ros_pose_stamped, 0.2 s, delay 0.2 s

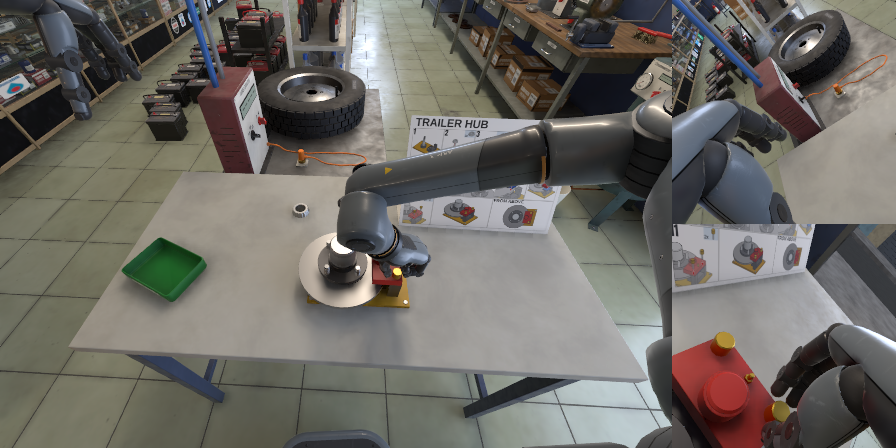R 440 -145 972, -1 2 -100, 25 -97 -2, 23, tips 17 27 124, 25 66 125, 6 67 125, -13 40 66. L 529 297 1316, 0 0 -100, -100 0 0, 96, tips 17 13 122, 29 -106 123, 6 -107 125, -18 -107 121. Head -2 49. Camera 128 -3 1480, 66 -2 -75, -4 -100 0
right_pose: {position: {x: 0.4402, y: -0.1446, z: 0.9717}, orientation: {x: -0.992, y: -0.128, z: 0.005, w: 0.011}}
right_gripper: {position: 0.0232}
right_thumb: {thumb_x: 0.0170, thumb_y: 0.0267, thumb_z: 0.1236}
right_index: {index_x: 0.0253, index_y: 0.0662, index_z: 0.1247}
right_middle: {middle_x: 0.0056, middle_y: 0.0667, middle_z: 0.1248}
right_ring: {ring_x: -0.0131, ring_y: 0.0403, ring_z: 0.0663}
left_pose: {position: {x: 0.5293, y: 0.2968, z: 1.3163}, orientation: {x: -0.707, y: 0.707, z: 0.001, w: 0.000}}
left_gripper: {position: 0.0960}
left_thumb: {thumb_x: 0.0169, thumb_y: 0.0127, thumb_z: 0.1219}
left_index: {index_x: 0.0291, index_y: -0.1060, index_z: 0.1235}
left_middle: {middle_x: 0.0056, middle_y: -0.1069, middle_z: 0.1246}
left_ring: {ring_x: -0.0180, ring_y: -0.1070, ring_z: 0.1210}
head: {pan: -0.037, tilt: 0.851}

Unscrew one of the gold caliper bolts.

right_pose: {position: {x: 0.4416, y: -0.1455, z: 0.9712}, orientation: {x: -0.955, y: 0.295, z: 0.005, w: 0.005}}
right_gripper: {position: 0.0233}
right_thumb: {thumb_x: 0.0171, thumb_y: 0.0266, thumb_z: 0.1236}
right_index: {index_x: 0.0249, index_y: 0.0663, index_z: 0.1247}
right_middle: {middle_x: 0.0056, middle_y: 0.0670, middle_z: 0.1250}
right_ring: {ring_x: -0.0132, ring_y: 0.0403, ring_z: 0.0664}
left_pose: {position: {x: 0.5296, y: 0.2962, z: 1.3160}, orientation: {x: -0.708, y: 0.707, z: 0.000, w: 0.000}}
